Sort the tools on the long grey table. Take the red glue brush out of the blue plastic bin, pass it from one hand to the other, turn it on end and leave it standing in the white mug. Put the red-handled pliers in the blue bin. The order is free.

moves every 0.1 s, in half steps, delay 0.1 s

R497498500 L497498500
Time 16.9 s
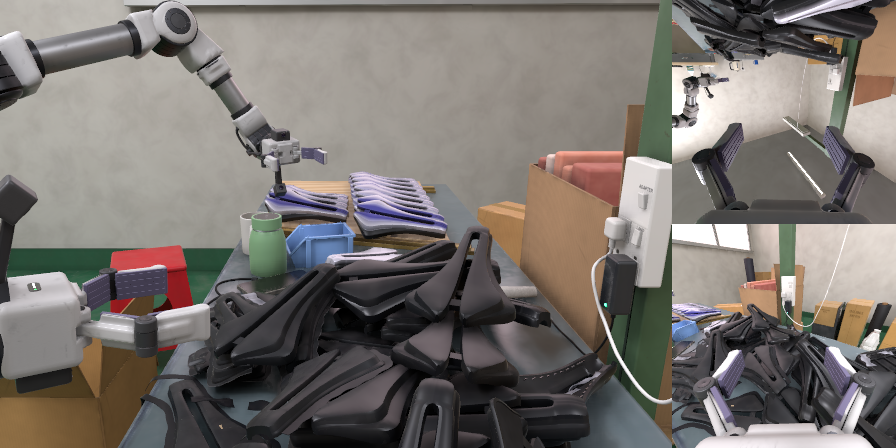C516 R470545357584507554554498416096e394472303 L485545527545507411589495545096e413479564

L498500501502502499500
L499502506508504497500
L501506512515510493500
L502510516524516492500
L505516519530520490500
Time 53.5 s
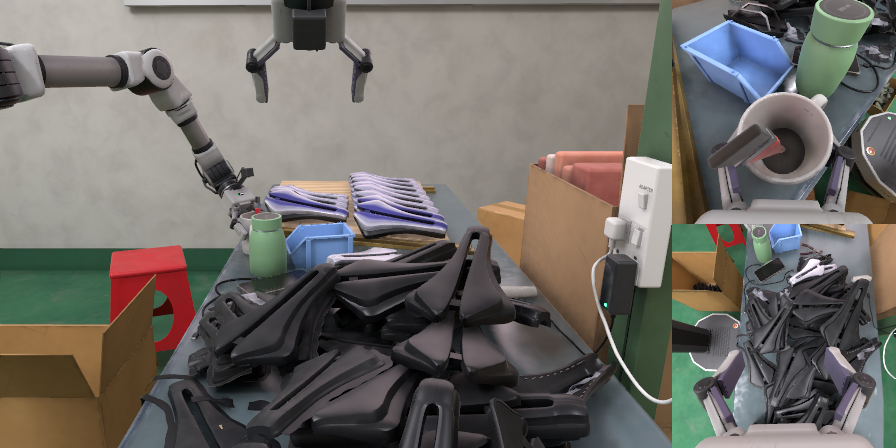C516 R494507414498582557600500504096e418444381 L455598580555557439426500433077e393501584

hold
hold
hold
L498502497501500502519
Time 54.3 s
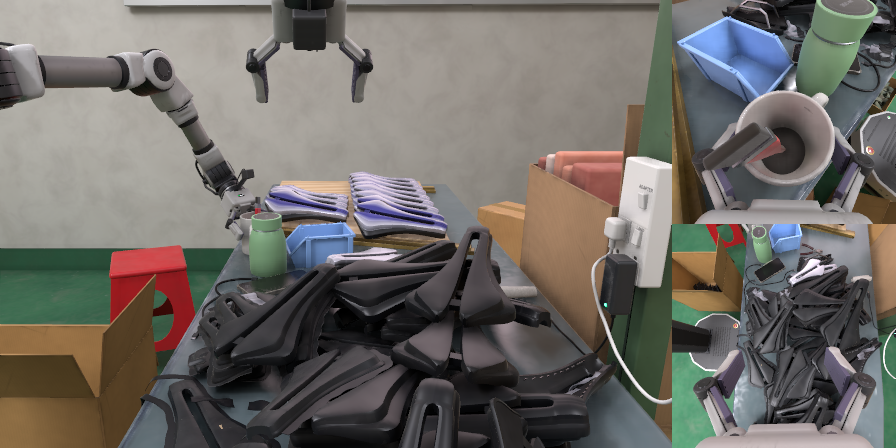C516 R494507414498582557600500504096e418445381 L455599580555558439426500433096e393502583

L489486506
L481474515
L468456530
L460436543
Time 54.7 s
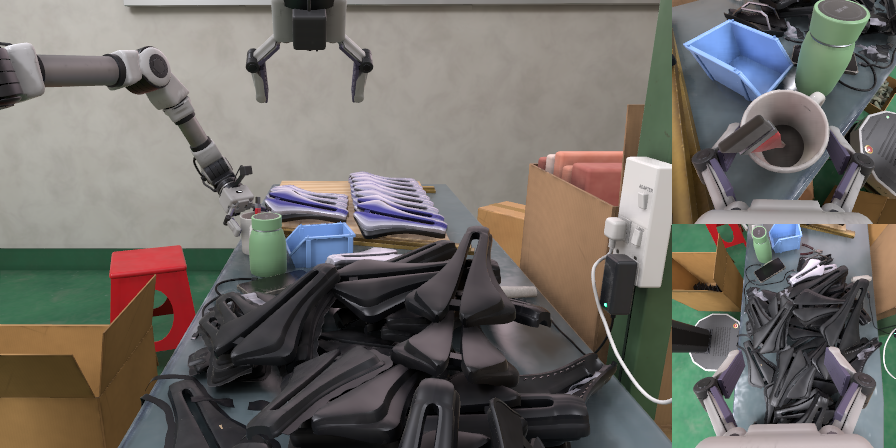C516 R494507413498582557600500504096e418445381 L453596582555558439426500433096e390500585

L462422552499498506500
L471414558497498512500
L488408560495496524500
L502404559494492532460
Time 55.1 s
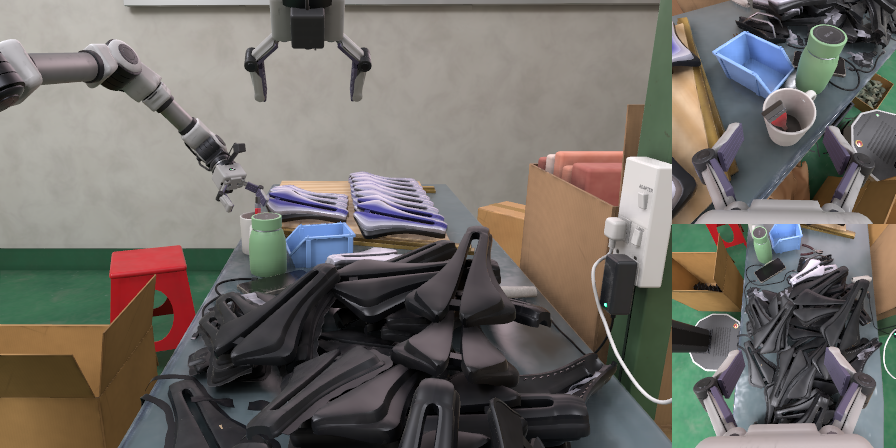C516 R494507414498582557600500504096e418445381 L447582593553560439427496432096e371497592

L522412541496488534460
L536424518498486530460
L555450480503480523460
R496498498500500500500 L572474450505476516471
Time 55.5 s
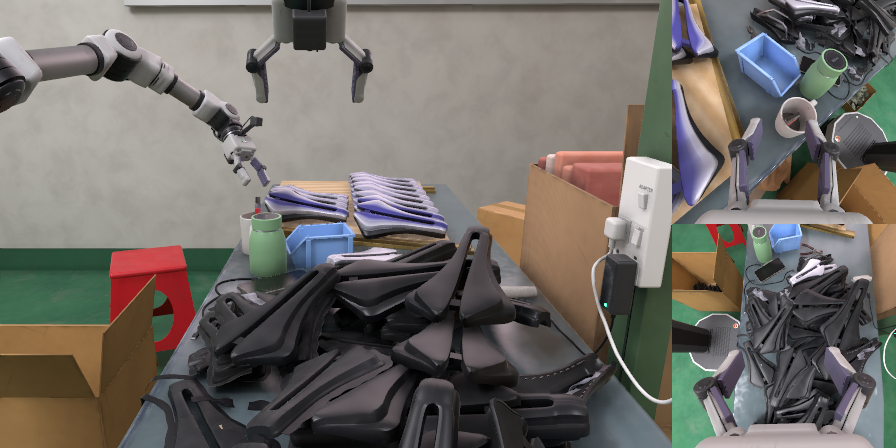C516 R494507414498582557600500504096e418445381 L453568600544568442435480427048e372492591

L584492428509472511500
L590498423510470510500
L594500425513466507500
L598502430516464508500
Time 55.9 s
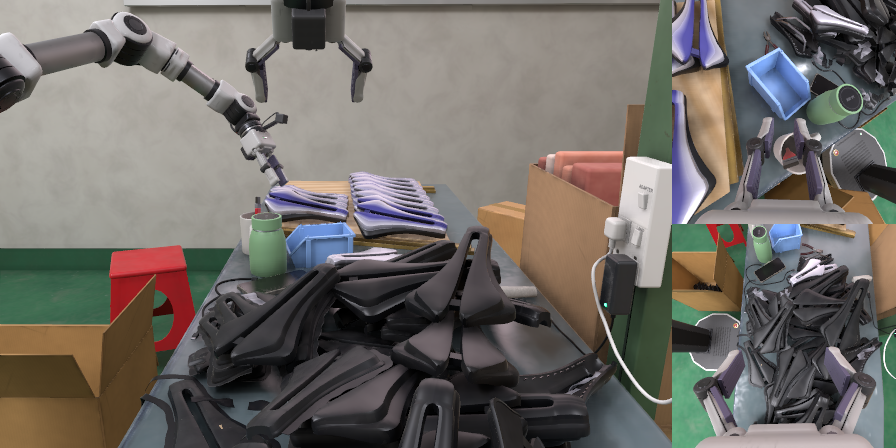C516 R494507414498582557600500504096e418445381 L469567588548575454451479415026e381483587

L602502432516462508500
L603504434516460508500
L603508434516460508500
L598516434515462509500
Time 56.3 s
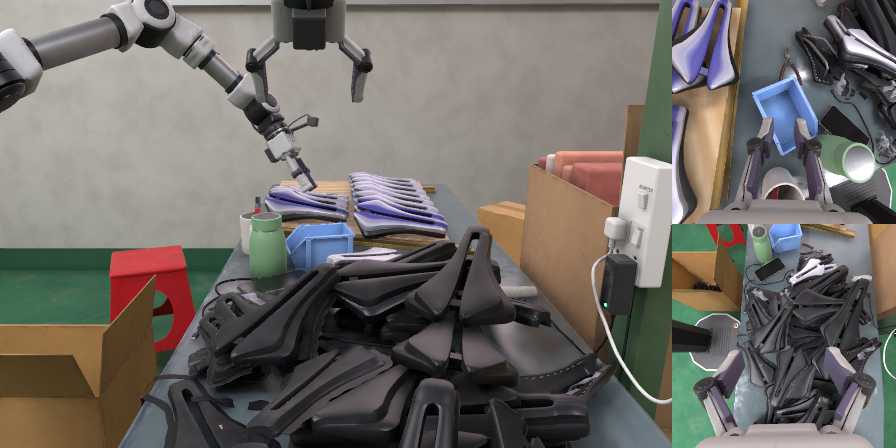C516 R494507414498582557600500504096e418445381 L489568576552582475475486404026e399474574

L594528432510464510500
L589538429505464509500
L584546425502464509500
L581550425502466509500
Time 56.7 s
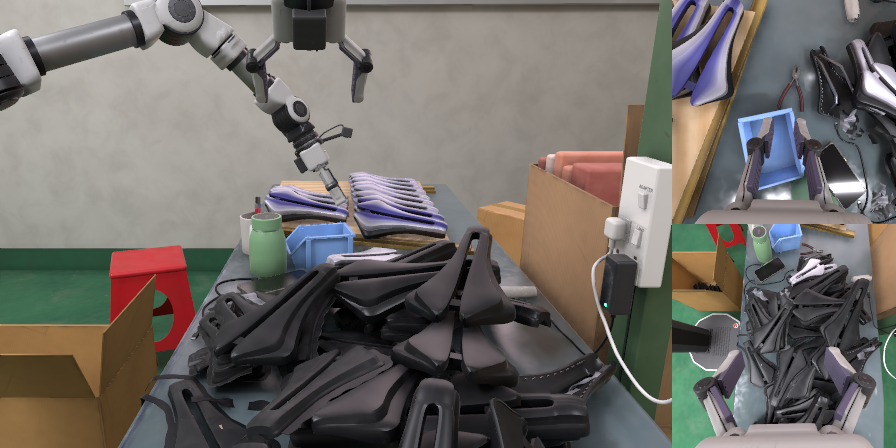C516 R494507413498582557600500504096e418444381 L507573563550586491499491400026e419474554

L576558429502470509500
L568564438500474507500
L550572457499482506500
L532576476500490503500
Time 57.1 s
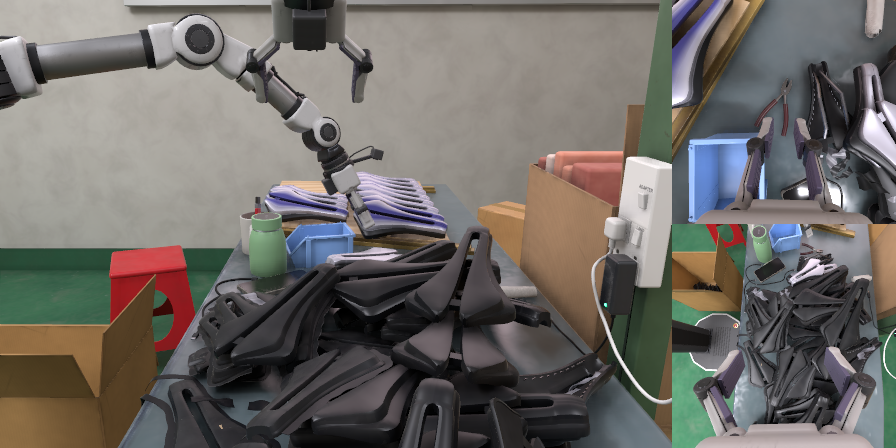C516 R494507413498582557600500504096e418444381 L521585551545589501518492402026e433487535

L513564490
L504546495
L499522498500500497500
hold
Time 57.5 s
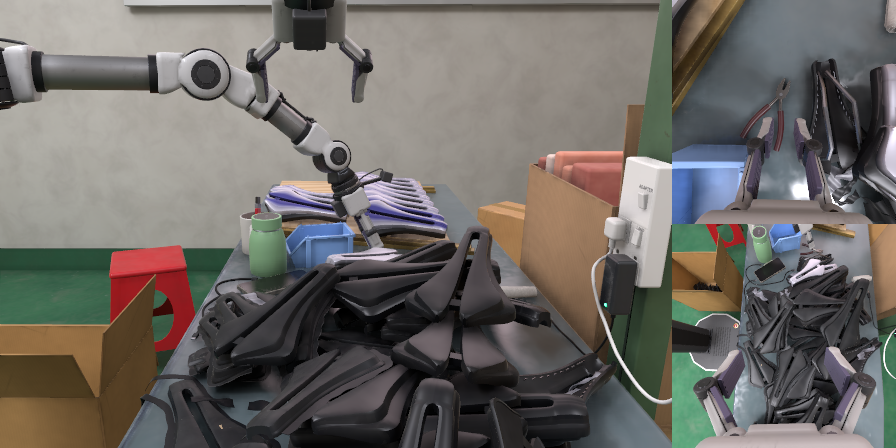C516 R494507414498582557600500504096e417444381 L524596550544590502521492403026e437502530

hold
hold
L496496498
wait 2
L496504498
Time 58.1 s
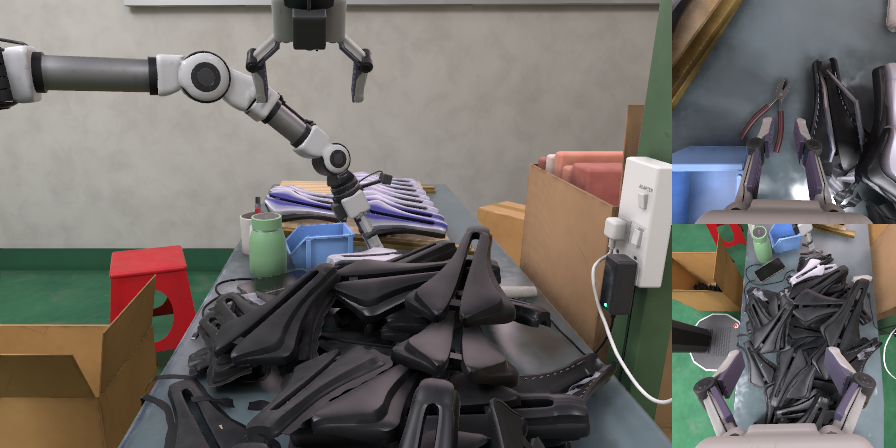C516 R494507414498582557600500504096e418444381 L524596550545589502521492403026e437503530

L494512499
L493524498
L494532499500502500500
L493536498
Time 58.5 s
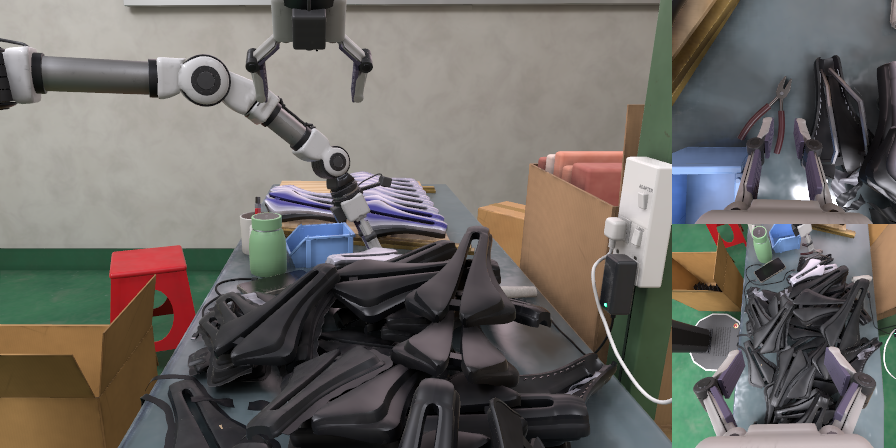C516 R494507414498582557600500504096e418444381 L524599550545589502521492403026e437505530

L496532498
L496524498
L496516498
hold
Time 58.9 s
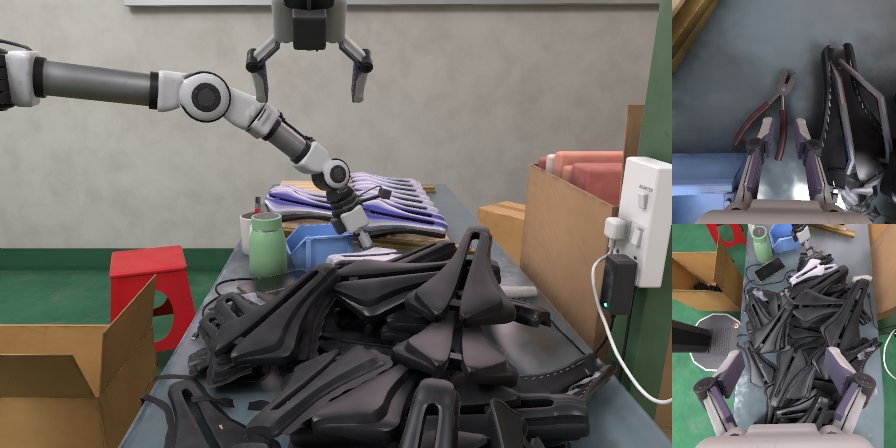C516 R494507414498582557600500504096e418444381 L524606550544590502520492402026e436513529

hold
hold
L496496498500500500474
hold
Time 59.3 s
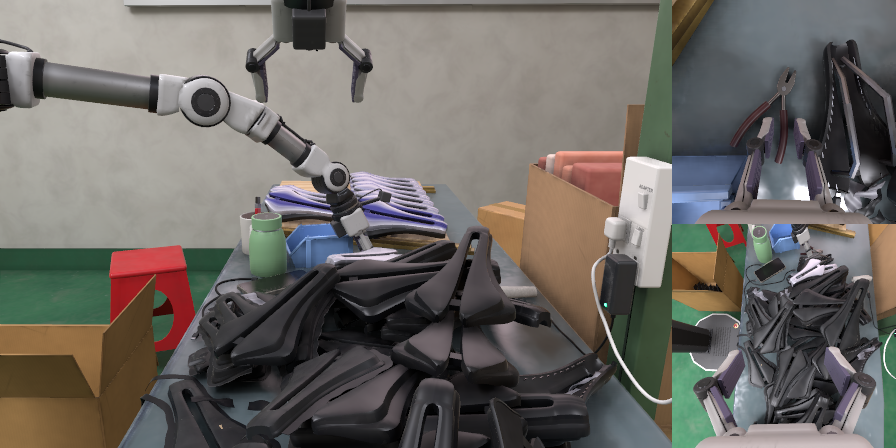C516 R494507414498582557600500504096e418444381 L524607550544590502520492402026e436514529

hold
hold
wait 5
L495496496
L494494495
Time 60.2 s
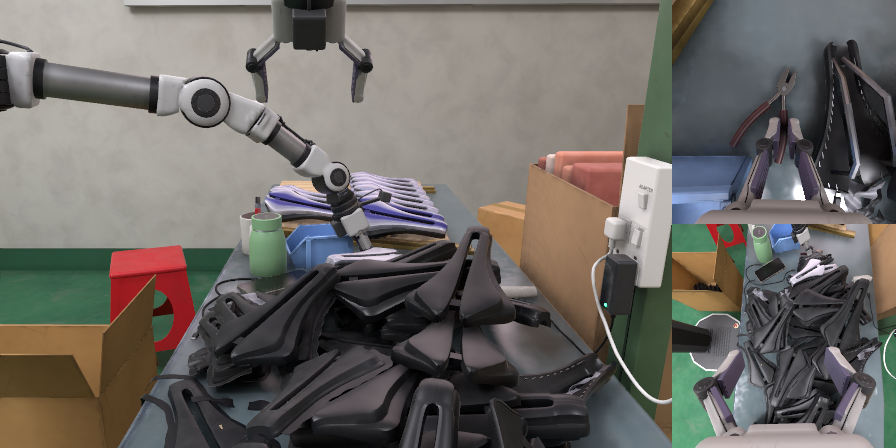C516 R494507414498582557600500504096e418444381 L524607550544590502520492402010e436515529

hold
hold
hold
L496488498
L498476497
